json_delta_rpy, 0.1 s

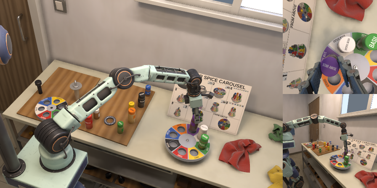R 553 -512 172, 9 -22 -97, -92 -39 0, 40. Base. Camera -556 -506 1302, 70 19 -68, 32 -94 6

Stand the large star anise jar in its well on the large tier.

{"arm": {"position": {"x": -1.1, "y": 0.8, "z": -7.0}, "rotation": {"roll": 0.0, "pitch": 0.5, "yaw": 0.0}, "grip": 0.23}}
